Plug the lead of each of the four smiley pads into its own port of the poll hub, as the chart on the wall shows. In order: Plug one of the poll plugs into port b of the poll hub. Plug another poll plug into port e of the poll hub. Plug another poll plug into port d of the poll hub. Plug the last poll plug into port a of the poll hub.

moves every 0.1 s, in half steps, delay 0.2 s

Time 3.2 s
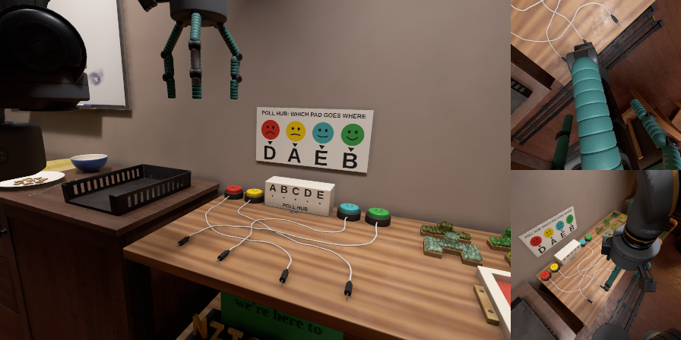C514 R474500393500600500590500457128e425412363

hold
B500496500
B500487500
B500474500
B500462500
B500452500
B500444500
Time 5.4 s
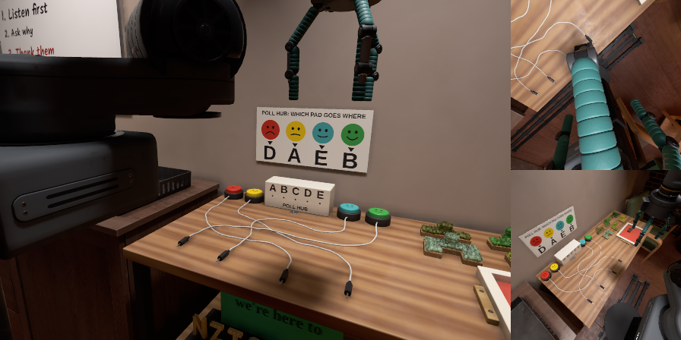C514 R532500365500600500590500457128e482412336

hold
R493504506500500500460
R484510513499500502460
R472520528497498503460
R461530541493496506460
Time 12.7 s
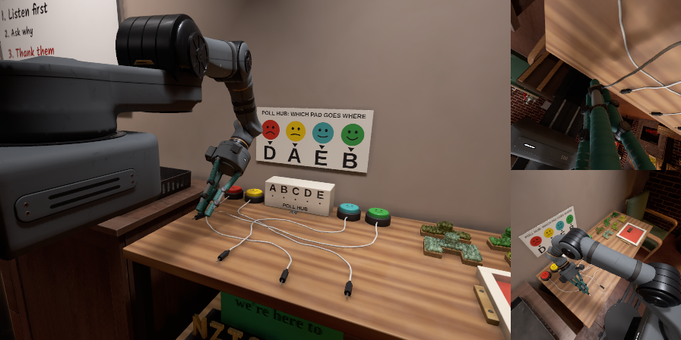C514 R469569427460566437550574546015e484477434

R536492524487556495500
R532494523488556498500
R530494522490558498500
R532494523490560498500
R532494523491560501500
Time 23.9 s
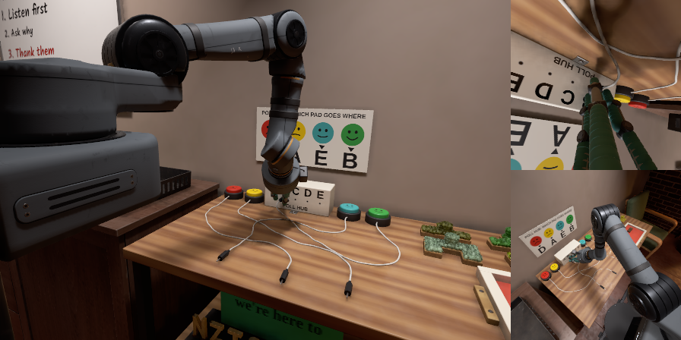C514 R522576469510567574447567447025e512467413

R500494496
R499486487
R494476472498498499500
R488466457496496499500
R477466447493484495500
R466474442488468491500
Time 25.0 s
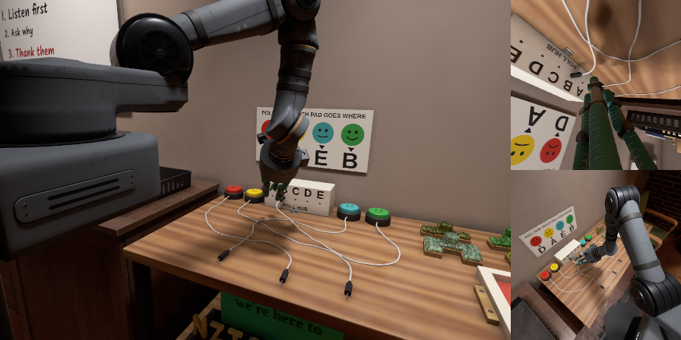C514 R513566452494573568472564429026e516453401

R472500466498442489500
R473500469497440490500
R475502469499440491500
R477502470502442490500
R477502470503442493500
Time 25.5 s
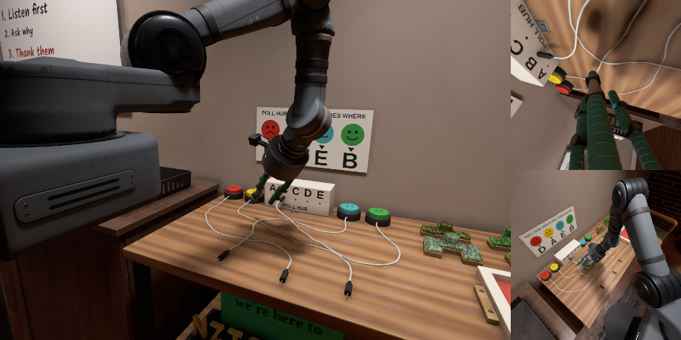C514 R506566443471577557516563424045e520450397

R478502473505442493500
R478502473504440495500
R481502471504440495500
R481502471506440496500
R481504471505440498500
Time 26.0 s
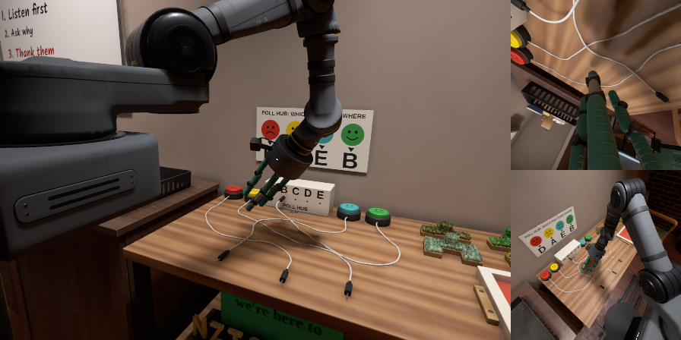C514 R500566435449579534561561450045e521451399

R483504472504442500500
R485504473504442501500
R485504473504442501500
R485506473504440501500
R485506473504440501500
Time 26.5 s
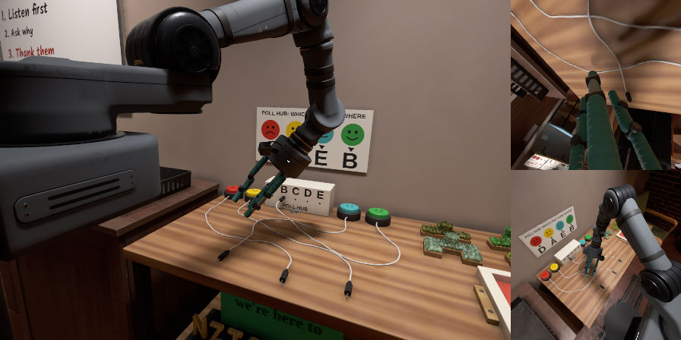C514 R495567427439579506578562494045e520456405

R485506473501440503500
R485508471499440504500
R487510472499442504500
R487510472497442503500
R487512467492442503500
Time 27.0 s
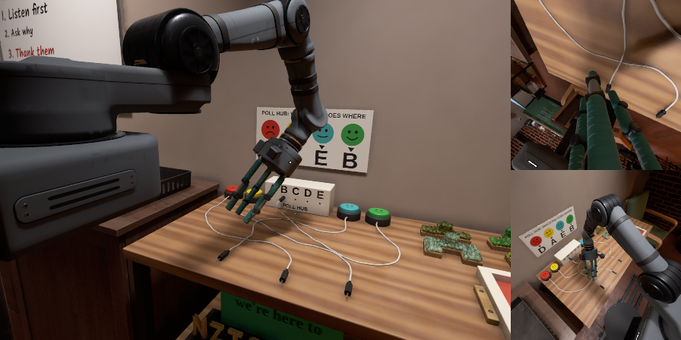C514 R491568420441578477569563535045e513461414

R486516465490442503500
R487522467491452501500
R488524470492464499500
R490524475493480497500
R493522485494492498500
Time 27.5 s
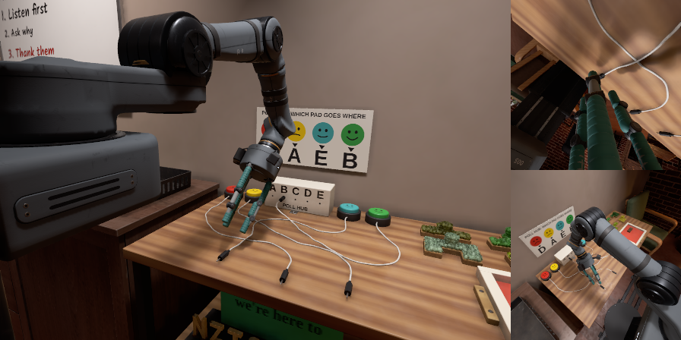C514 R488572411462573443537568563045e500468425

R498514493498498499500
R499506497
hold
R500500500
R502500501500500500494
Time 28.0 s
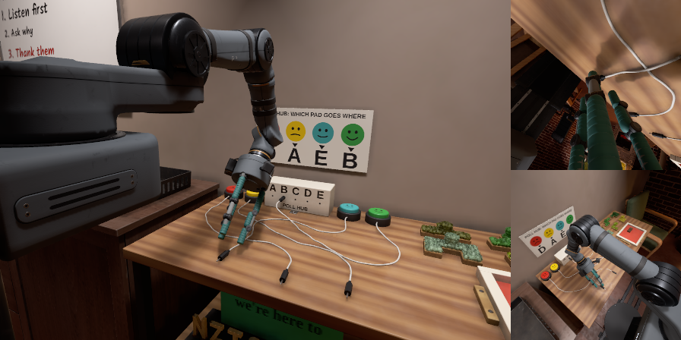C514 R486577407469571437532570564045e497472429

R500502500
R499506497500500500483
R498512493
R497518490
R496520488
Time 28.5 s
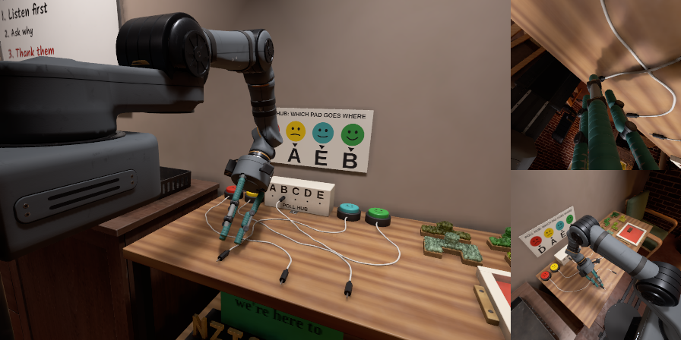C514 R486578407469571437532570564032e497472429

R495518485
R494516487
R495512492500500500491
R498508495
R501508498
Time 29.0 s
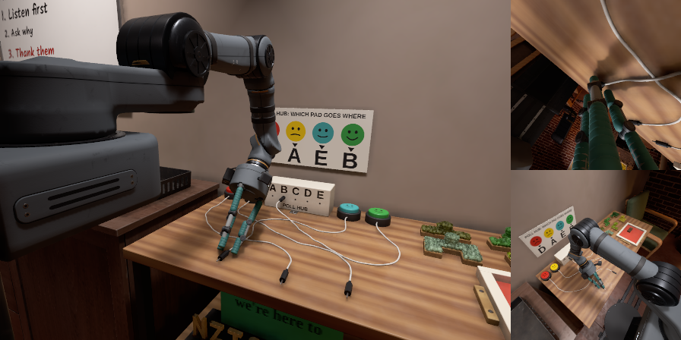C514 R485583403469571437532571563028e497475429

R500506500
R500504500500500500481
hold
R500502500
hold
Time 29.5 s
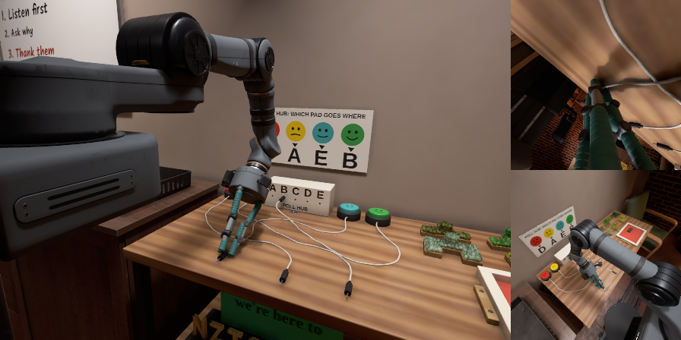C514 R484584403468571437532571563016e497477429

hold
hold
hold
hold
hold
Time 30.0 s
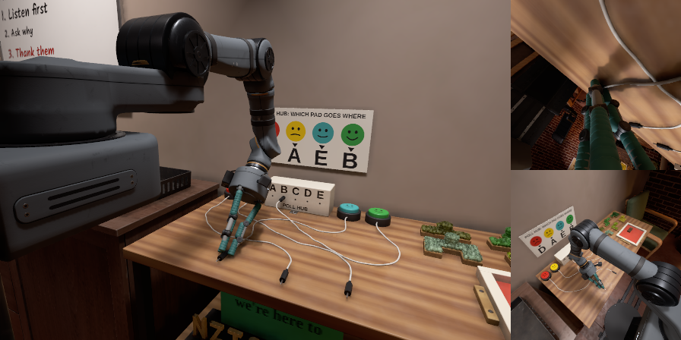C514 R484584403468571437532571563015e497477429

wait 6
R502490501
R504478501501502498500
R511460506501506498500
R519448512498510499500
R535450522497526497500
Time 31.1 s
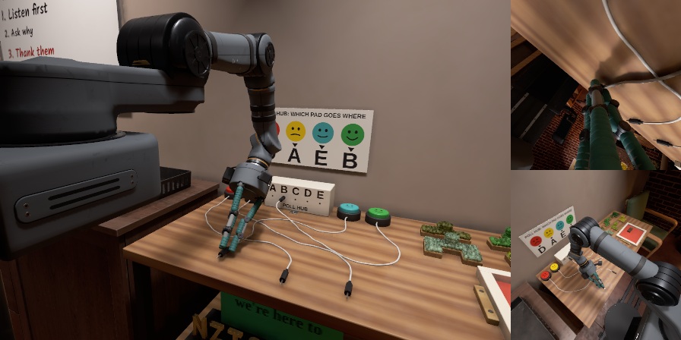C514 R485581403468571437533570563014e497474429

R544460530494542493500
R546470532493552495500
R540480530493554495500
R534486528493556495500
R532490527495556496500
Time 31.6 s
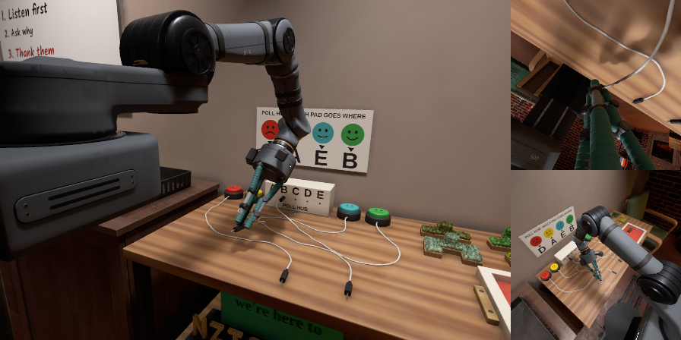C514 R495569410453571448554570546014e507469421

R533492525495558496500
R533494525494558498500
R531496525494556498500
R529496524494556498500
R529496526494558500500
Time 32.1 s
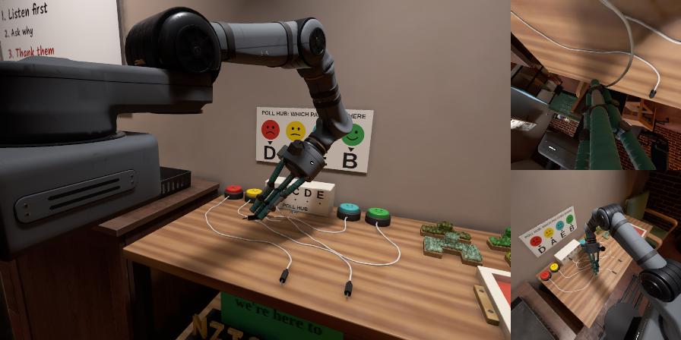C514 R503567417435571472571570511014e521471410

R529498524494560500500
R529498524494560500500
R529498524493560502500
R529498524495558502500
R529500524495558502500
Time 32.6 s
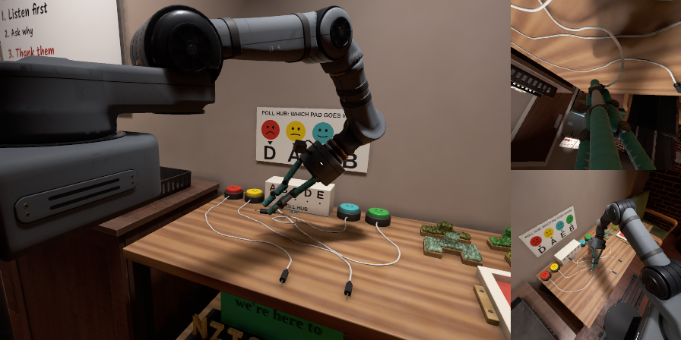C514 R512566424429570509563568463014e530470398

R531500525497558503500
R531500525497558503500
R532502523496558505500
R532502523496558505500
R534502524499558504500
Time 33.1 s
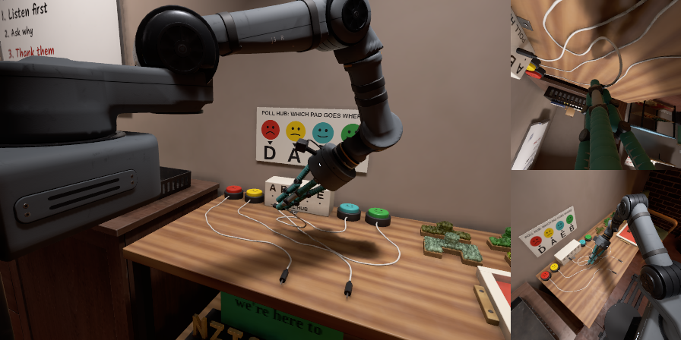C514 R520567430441569542531567433014e534465388

R534504524499558504500
R535504526499558504500
R537506527500558504500
R541506528500558504500e487498501
R543508529500556504500e481498510
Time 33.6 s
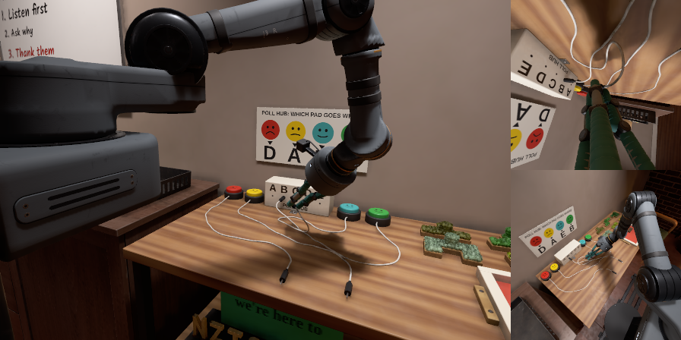C514 R529568437469568566488566426014e533462383

R546512530501554503500e476504519
R547518535502552501500e474512529
R546524537500540500500
R540524535500528500500
R528522528
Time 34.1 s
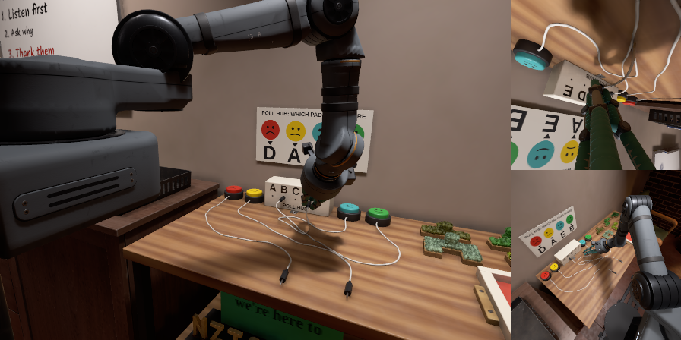C514 R541572445502567574452566442014e528463386

R516516519501506498500
R507508511
hold
hold
hold
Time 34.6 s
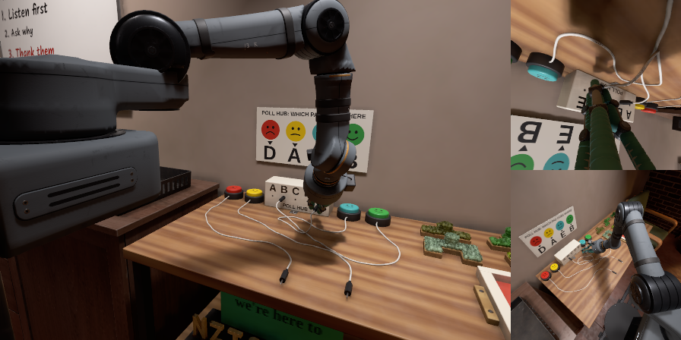C514 R546576450509567574446566447014e526469392

hold
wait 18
R501500503
R504500506
R506500507499502497500
R503500508
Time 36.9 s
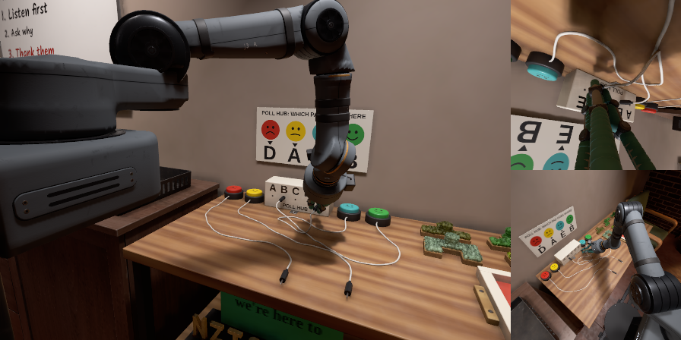C514 R546576450509567574446566447014e526469392

R503498508
R505498508
R505500508
R503502508
R505500508
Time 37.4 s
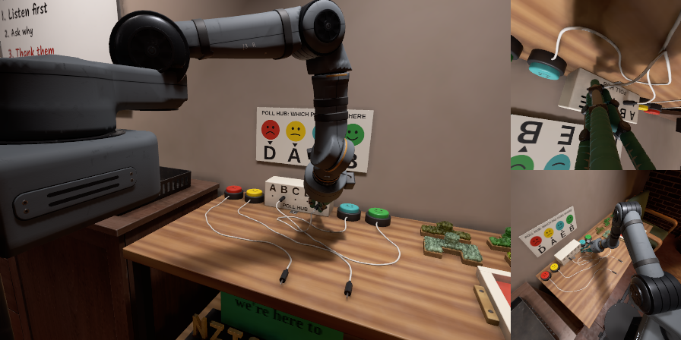C514 R548576453510567573447566447014e525469394

R505498508
R505500510
R506500513
R506500513
R509500516500500500500
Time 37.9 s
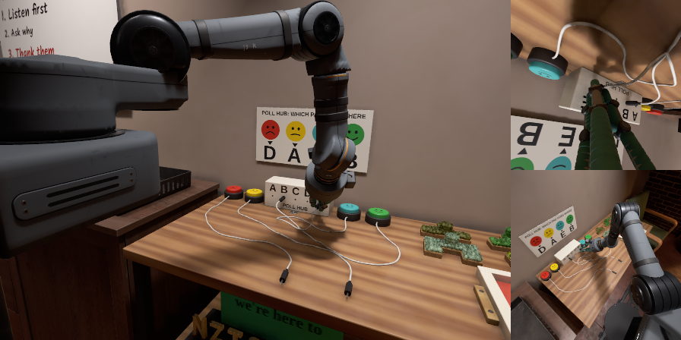C514 R549576455510567573447566447014e525469395

R509498516
R510496519500500500500
R511498521
R512498524
R511498521
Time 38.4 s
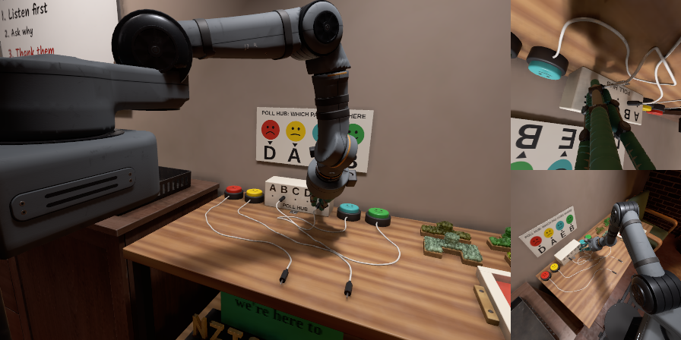C514 R549576456509569572446564445014e525469396

R511496521
hold
R509498516
R507498511
R503500508507502498500
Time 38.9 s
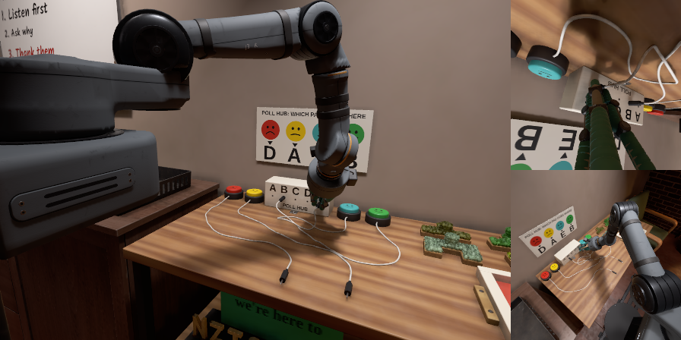C514 R550576457508570571446563444014e525469397

R500500504505502498500
R500500500503502497500
R499500497
R497500497
R498500495502500501500
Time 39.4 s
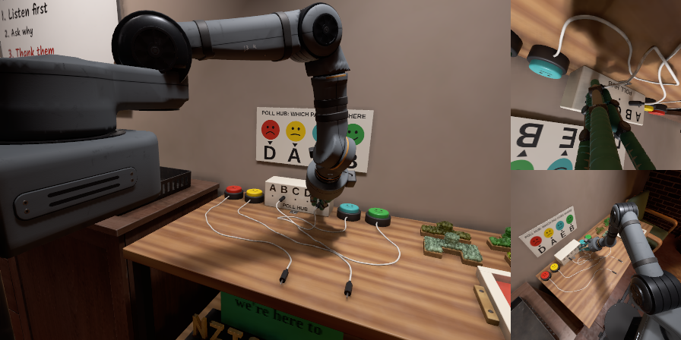C514 R550576457510567573447566447014e525469396

hold
hold
hold
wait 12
R500500500500500500500
hold
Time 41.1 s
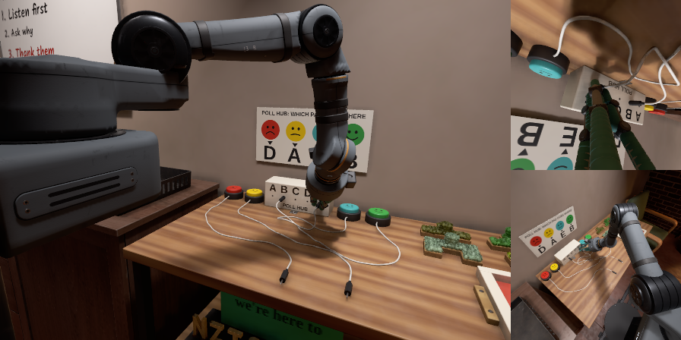C514 R550576457511566574447567448014e525470396

hold
hold
R500500500500500500510
hold
hold
hold
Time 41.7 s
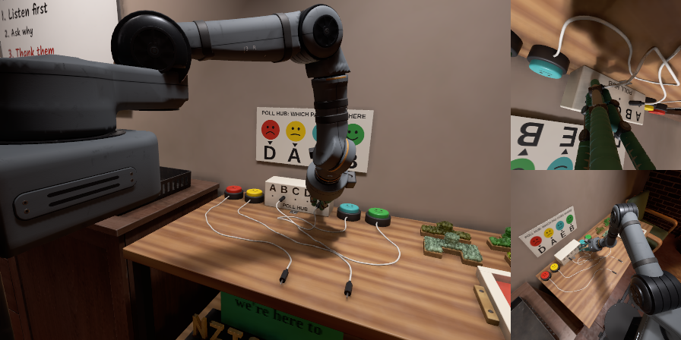C514 R550576457511566574447567448017e525470396

R501498498
R497492490
R494486481498500499500
R489474466496498499500
R484466453496494499500
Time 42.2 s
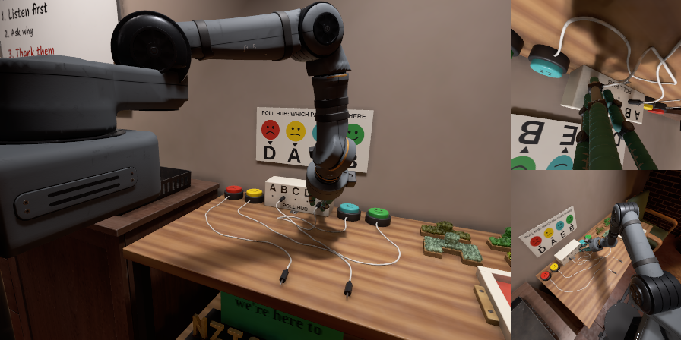C514 R549575456511566574447567448024e525469395

R474470445491480496500
R464478442485464494500
R460486447485452490500
R463492452487448489520
R465496457489444489500
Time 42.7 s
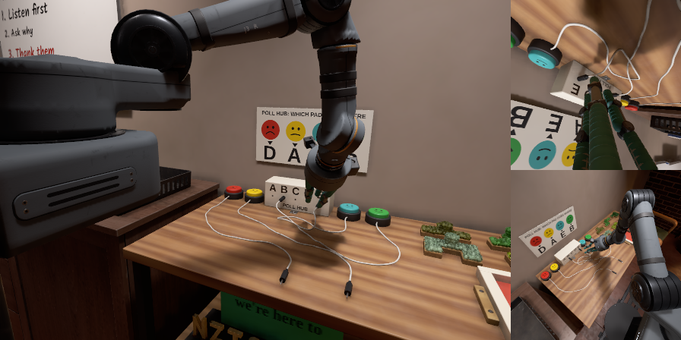C514 R543567442501572569461564434024e525458388

R468498460491444490500
R472500462492442488500
R473500464493442489500
R476500467497442490500
R478502468499442491500
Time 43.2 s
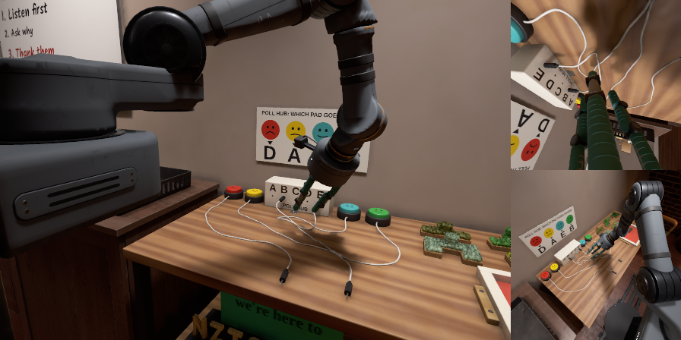C514 R534566431477579556507559420044e529453383

R478502468501442492500
R477502470501442492500
R479502471503442493500
R481502471505442493500
R483502470504442495500
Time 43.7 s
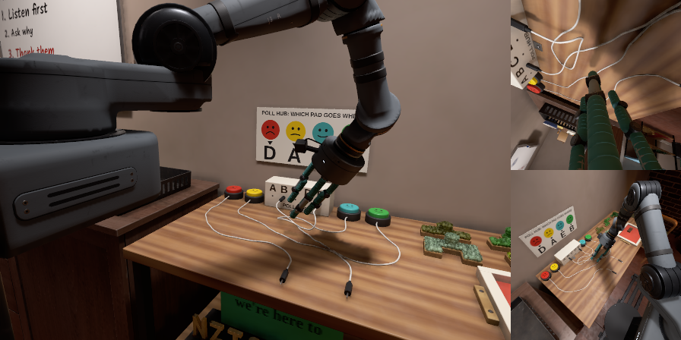C514 R528566423457582538553557437044e532453384

R485502471504440495500
R485502473505442498500
R485504473504444500500
R487504472504442500500
R486504474504440501500
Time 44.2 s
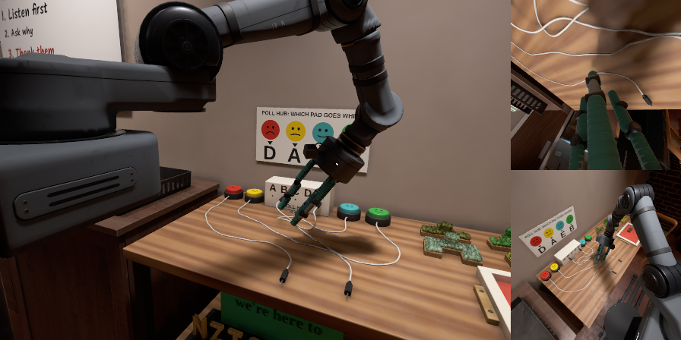C514 R524567415446583515580556478044e532457388

R489504472504442501500
R489504472503442503500
R490504470500442504500
R490506470500440504500
R492508471499440504500
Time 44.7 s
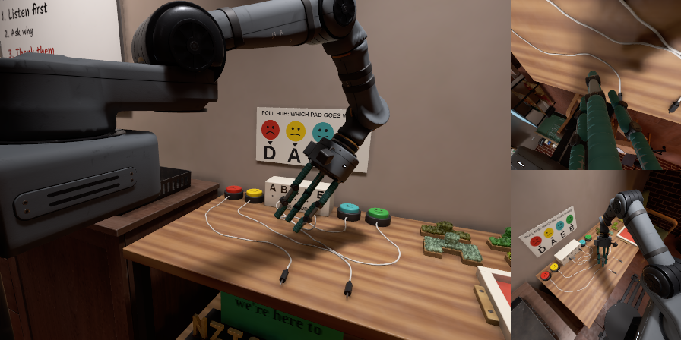C514 R521568408443582490579557521044e530461395

R492506471496442505500
R492508469494442504500
R496510466494442504500
R496514464490444505500
R496516464487446501500
